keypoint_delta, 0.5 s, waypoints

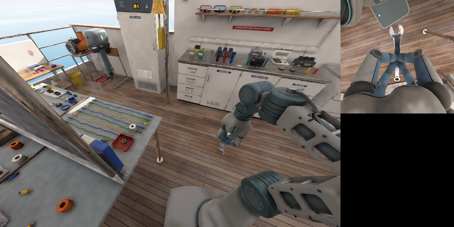R 268 468 297, 0 100 0, -14 0 99, 9, tips 0 -15 155, 14 0 155, 0 13 155, -14 0 155. Base. Head 9 45. Camera 733, 0 71 71, 100 0 0

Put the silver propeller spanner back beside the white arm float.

R500500500498499508501499491t500514492i478500486m500478486r522500486 B654515615
